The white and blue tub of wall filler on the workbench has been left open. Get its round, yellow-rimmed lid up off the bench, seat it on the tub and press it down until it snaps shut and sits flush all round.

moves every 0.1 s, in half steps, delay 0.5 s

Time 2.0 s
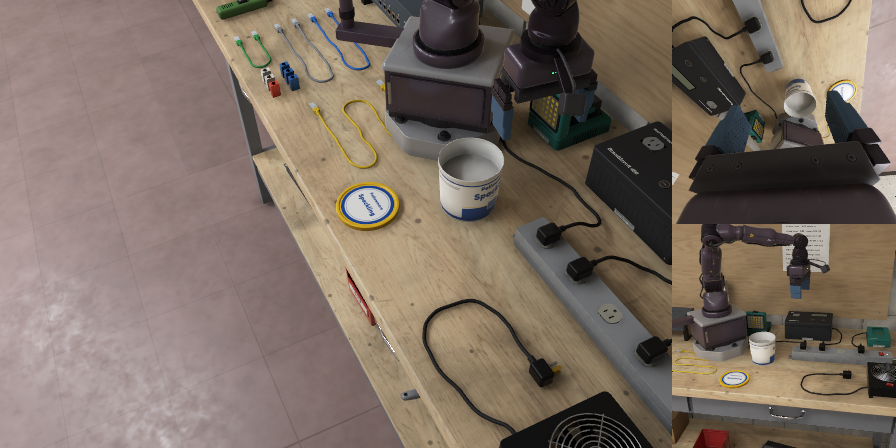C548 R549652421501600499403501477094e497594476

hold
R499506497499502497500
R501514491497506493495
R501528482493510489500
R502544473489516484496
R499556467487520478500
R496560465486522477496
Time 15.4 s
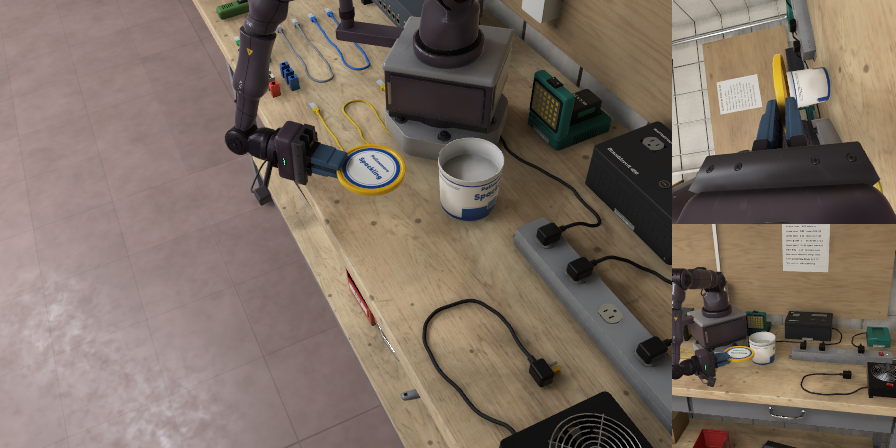C548 R486694456593508464492600502008e468619486

R581502502501482505500
R558504500502486504500
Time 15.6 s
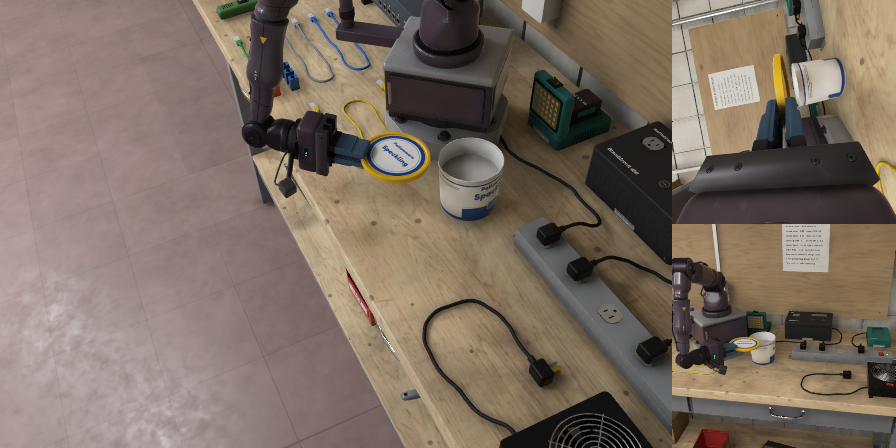C548 R496690456596511473489599502008e473613483

R538502500501492503500
R517502499
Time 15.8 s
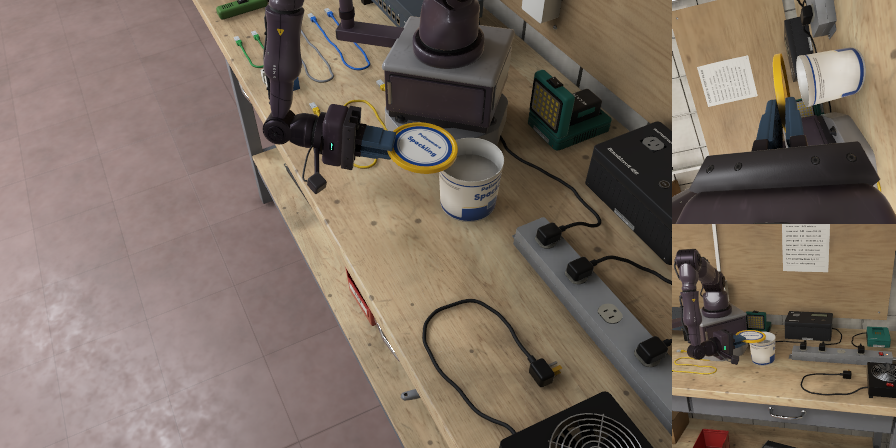C548 R507688456597514481487599502008e477608480

hold
R500500500
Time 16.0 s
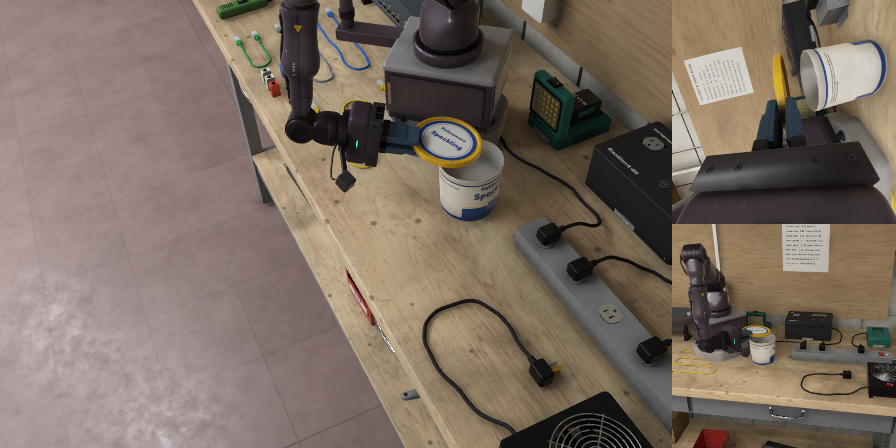C548 R517687456598516488485599501008e481607477

hold
hold
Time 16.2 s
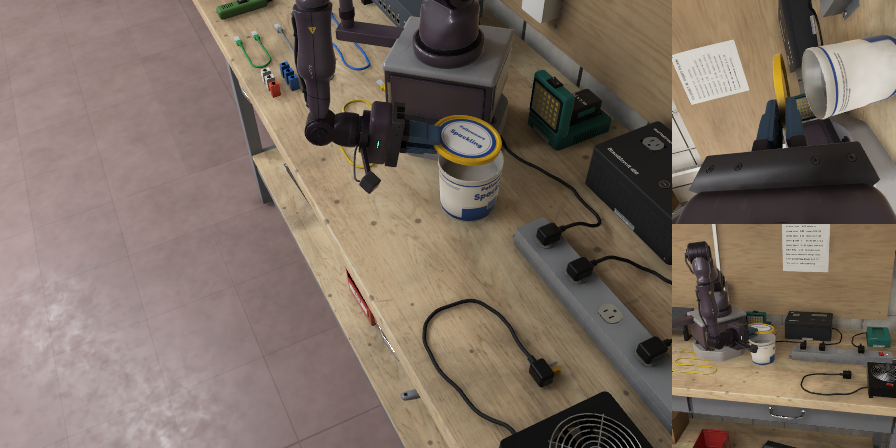C548 R522688456598517493483599501008e482606476

R500506500
R500512500
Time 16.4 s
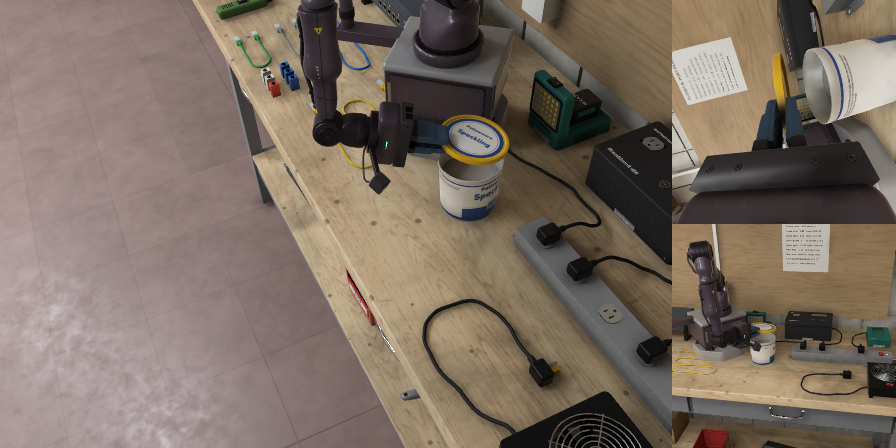C548 R524688456598518493482598501008e482606476

R502524501
R503532499
R503530499
R500522500
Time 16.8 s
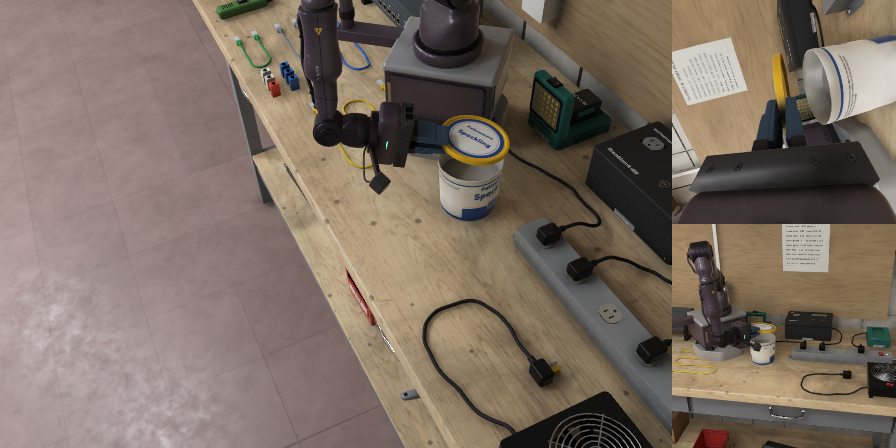C548 R524688456598517493483598501008e482606476

R499514502
R500510500
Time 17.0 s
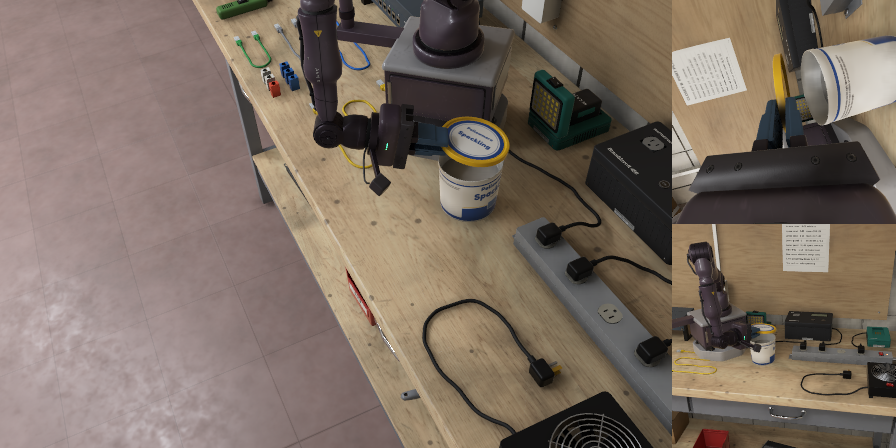C548 R524690456598517493483598501008e481608475

R497506501
R495502501500498500510
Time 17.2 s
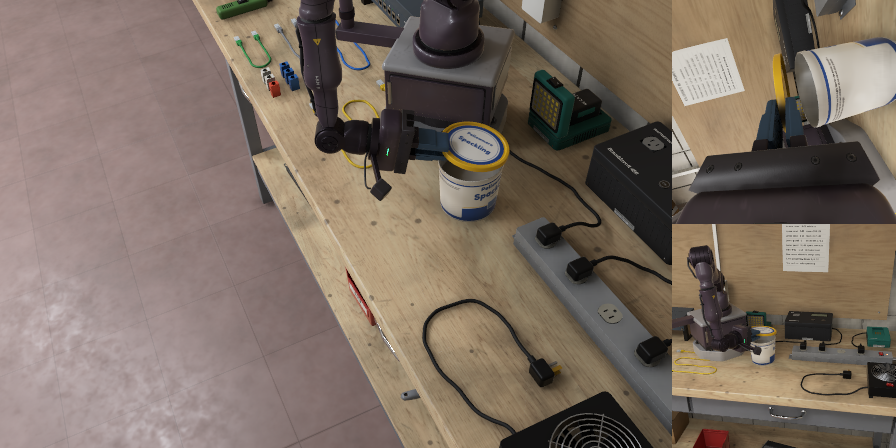C548 R524693456598517493483599501008e480612473

R496500500500500500508
R498500499
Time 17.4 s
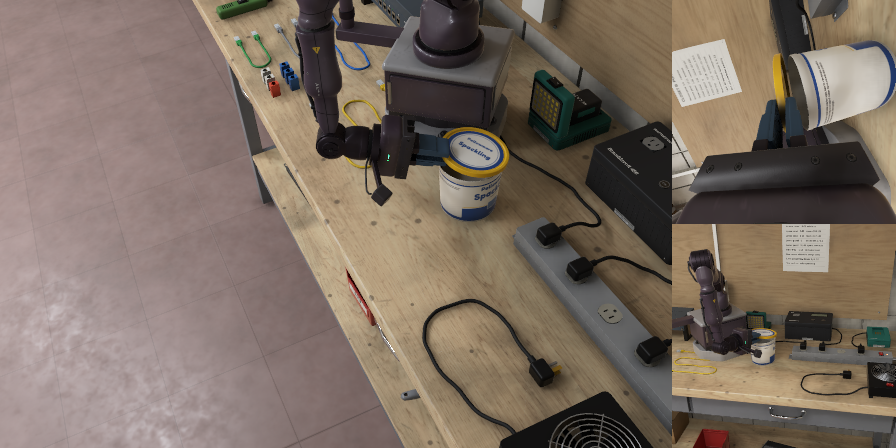C548 R524695456598517493483598501008e479613473

hold
hold
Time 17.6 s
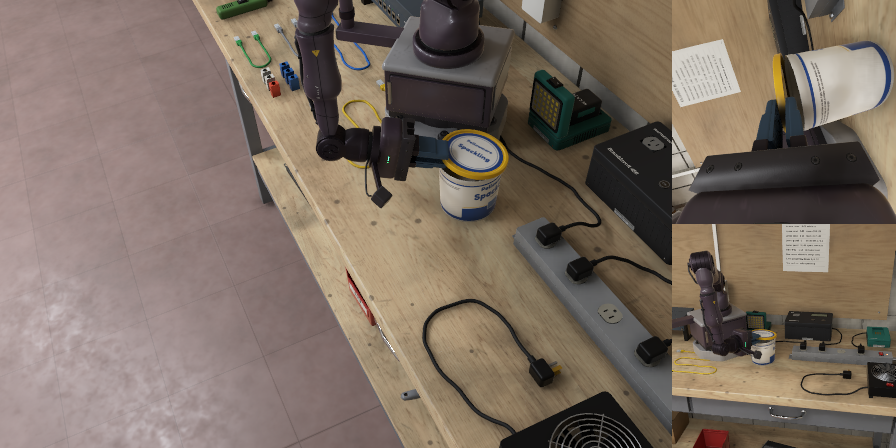C548 R524696456598517493483598501008e479614473

hold
R493500500
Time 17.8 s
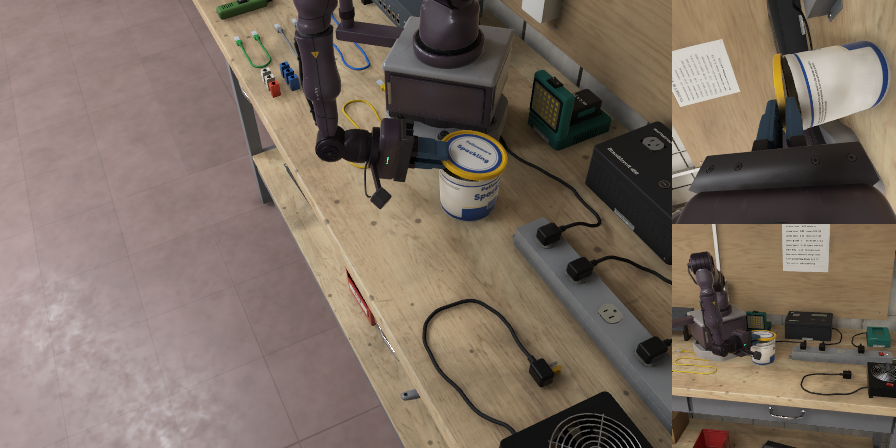C548 R523696457598517494483599501016e479614473

R488500500
R487500502
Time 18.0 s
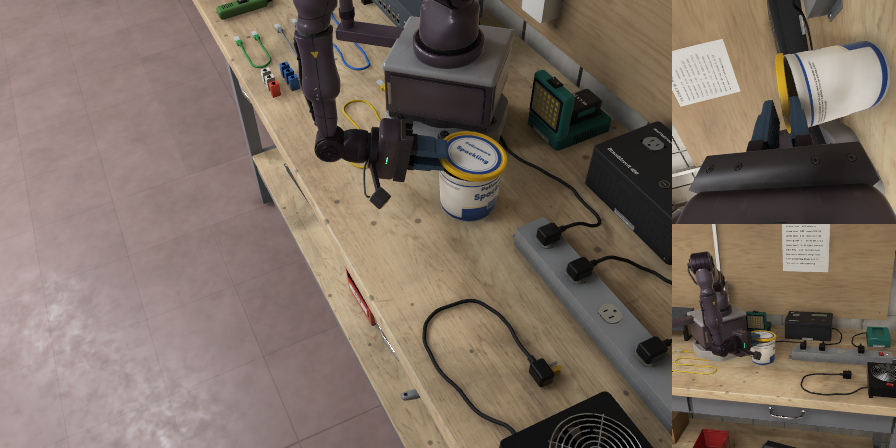C548 R523696456598517493483599501016e479614473

R487502502
R490508501
R496512500
R496516500
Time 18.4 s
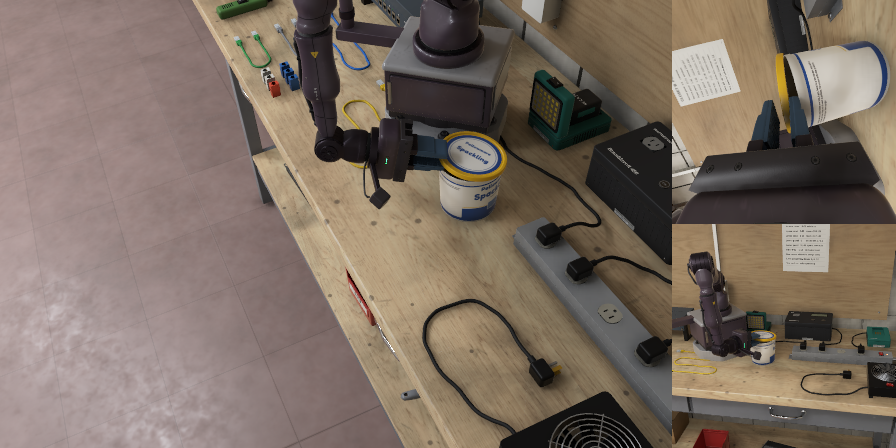C548 R522696456598517493483598501016e479614473

R495514501
R487504502
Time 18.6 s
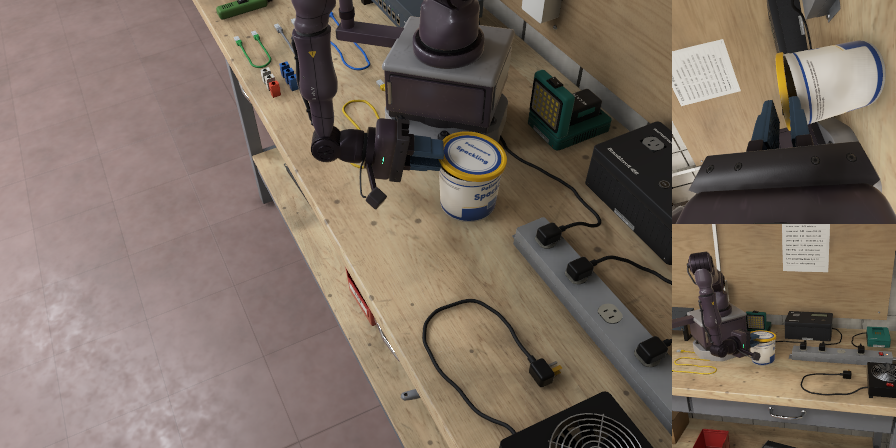C548 R521696457598517493483598501016e478614473

R481494500500500500497
R487488502501500505500
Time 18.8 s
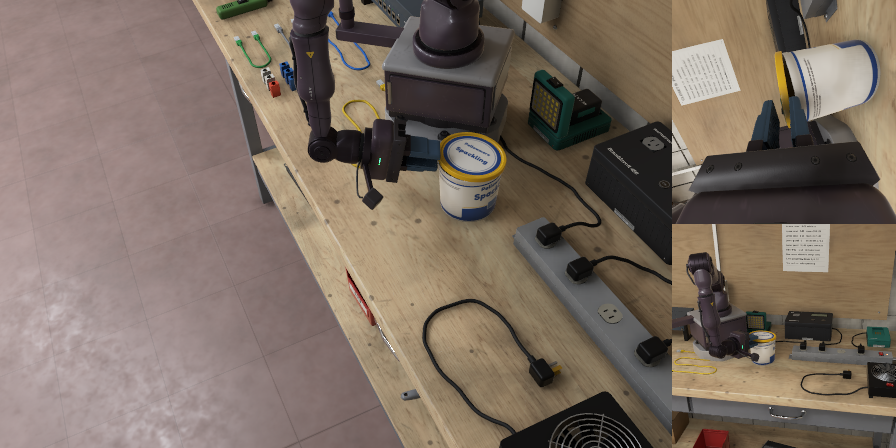C548 R520697457598517493483598501016e478615473

R497486505500500512494
R504480509502498520500
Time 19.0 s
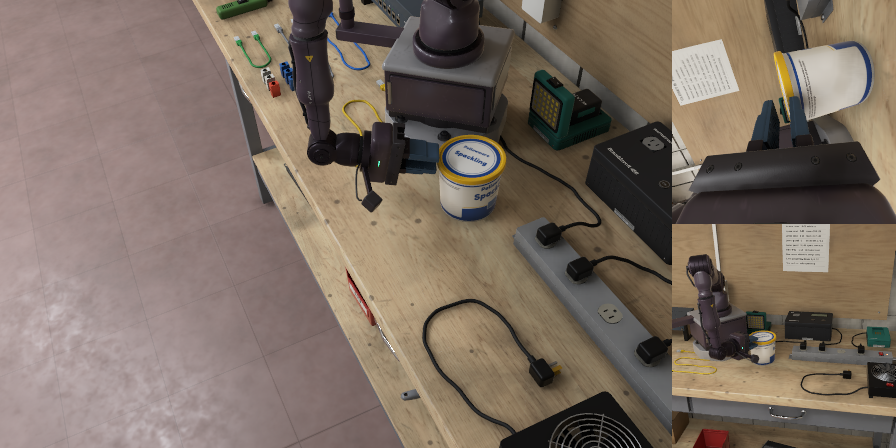C548 R520699457598517493483599501016e477617473

R506474509501498529495
R514476508503500534500
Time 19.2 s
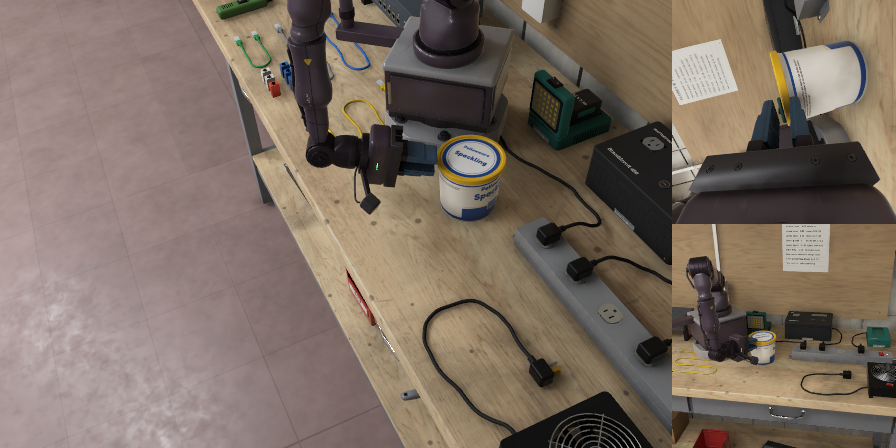C548 R518699457598517493483598501015e477617473

R522482506503500537500
R534490502503500537500
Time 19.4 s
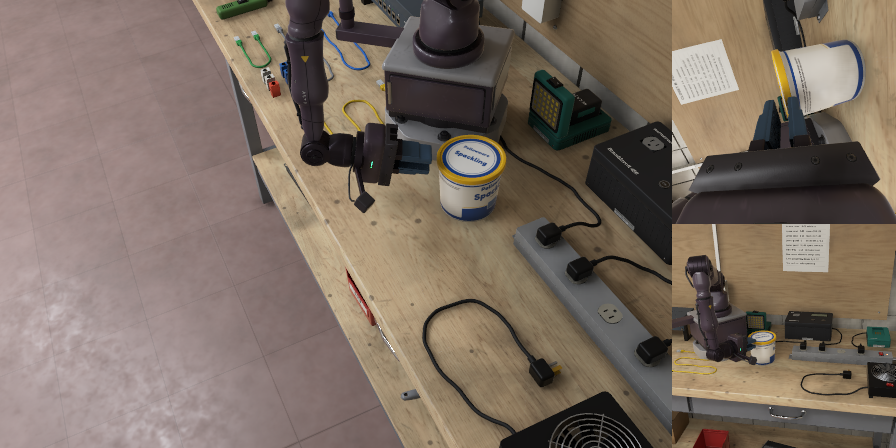C548 R517698457598520493480598502005e478613474

R540498499501500536500
R543502498501500536500
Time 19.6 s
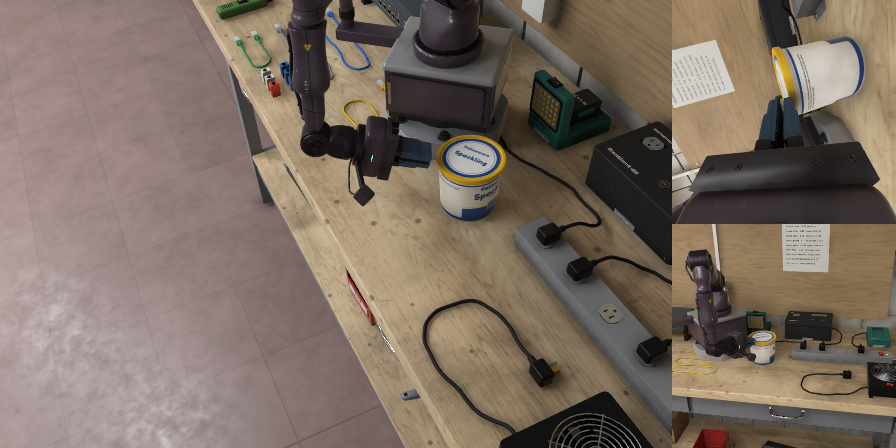C548 R518695458595532494469595502000e483606476

R542504497501500536500
R542504497503500537500
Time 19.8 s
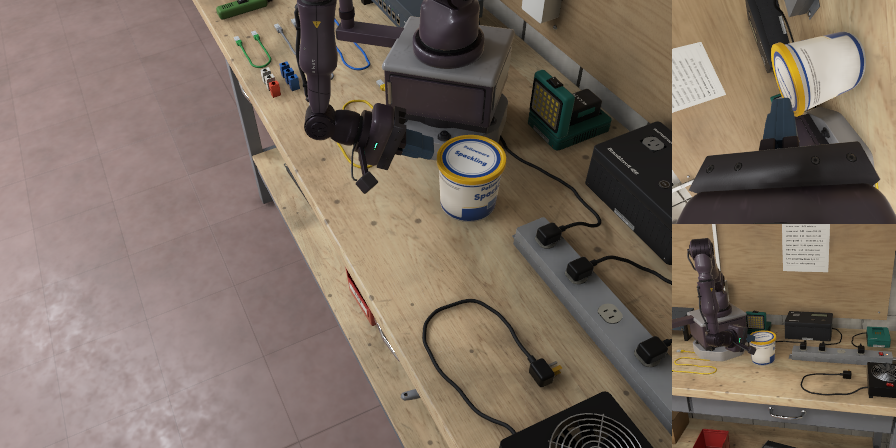C548 R519693459591541494459591503000e489598478

R542504497503500534500
R533508496502500527500
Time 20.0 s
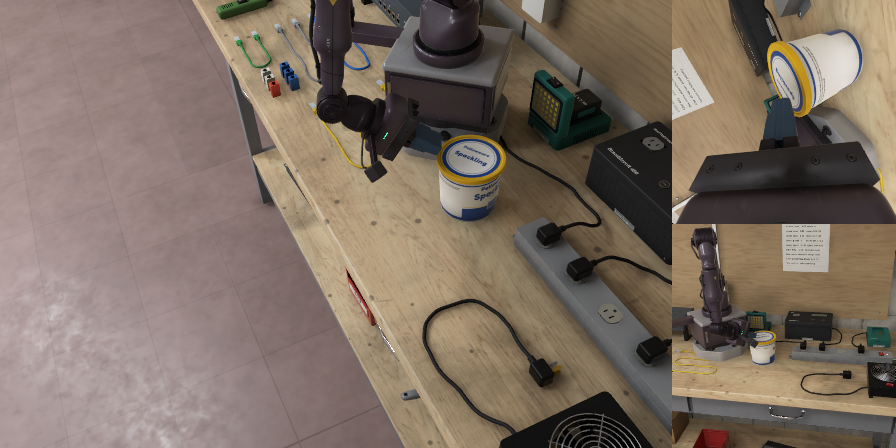C548 R524692459582556495444583504000e496593479

R522514499500500519500
R512516500
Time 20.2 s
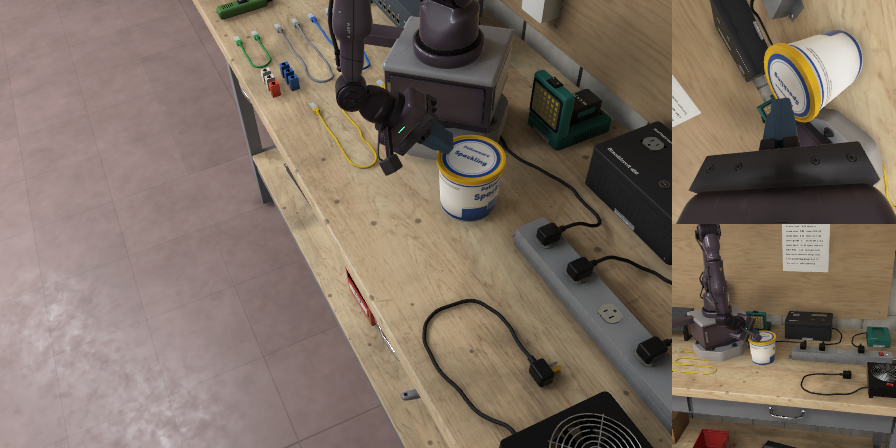C548 R528693459576565495436576504000e503588480

R503514499501500503500
hold
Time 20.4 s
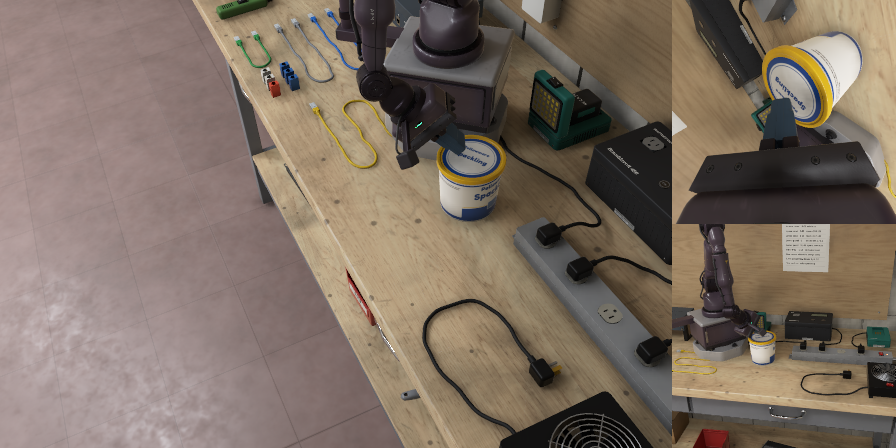C548 R532693458566575496426567505000e509584482

hold
hold
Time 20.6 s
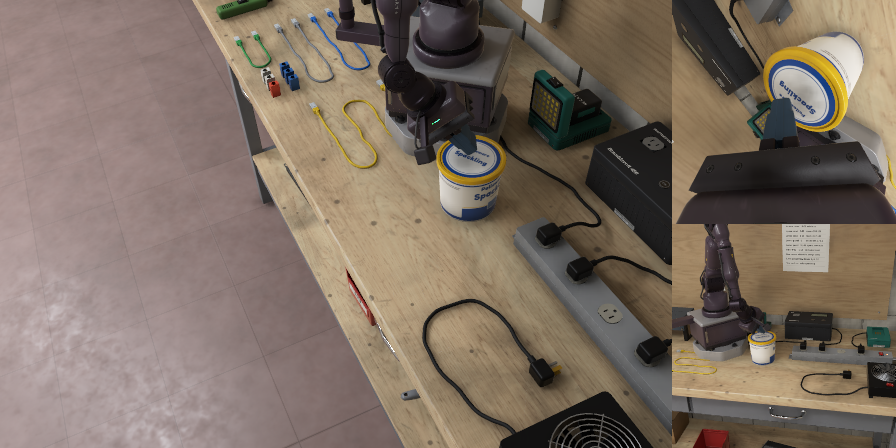C548 R535694458559580496420559506000e512584482

R500504500
R500512500
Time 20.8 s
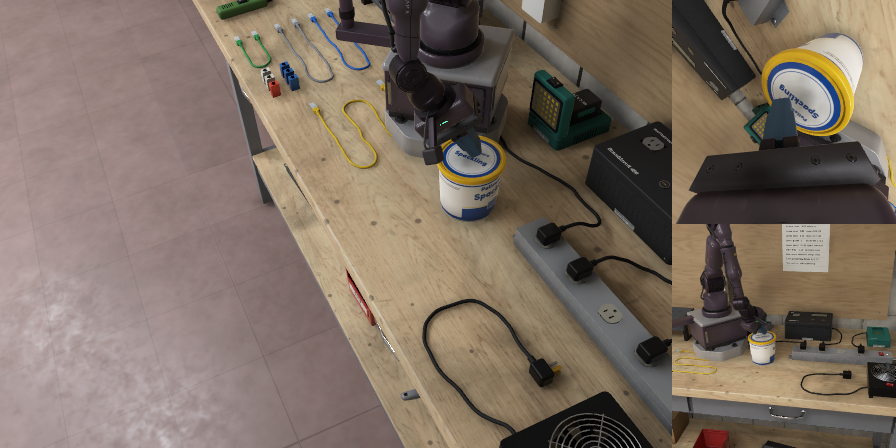C548 R536696458557582496418557505000e512584481

R500516500
R500516500
